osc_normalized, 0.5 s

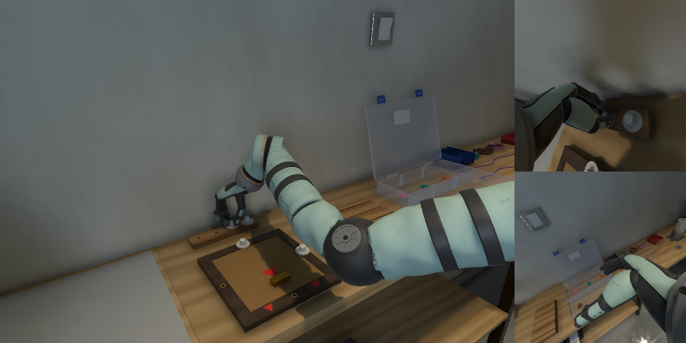R 376 -83 381, 23 78 -58, 88 -42 -22, 81, tips 13 -10 103, 18 89 104, 3 90 105. L 541 633 32, 0 1 -100, -42 -91 -1, 5, tips 13 -30 104, 20 -47 106, 6 -48 105. Base. Camera -121 669 413, 92 -14 -37, -17 -98 -5

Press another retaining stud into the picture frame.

[-0.003, -0.002, 0.001, 0.000, 0.000, 0.000, -1.00, 0.000, 0.000, 0.000, 0.000, 0.000, 0.000, 0.000, 0.000, 0.000, -0.287, 0.061, 0.169, -0.001, -0.001, -0.025, 1.00, 0.000, 0.000, 0.000, 0.000, 0.000, 0.000, 0.000, 0.000, 0.000, 0.000, 0.000, 0.000]
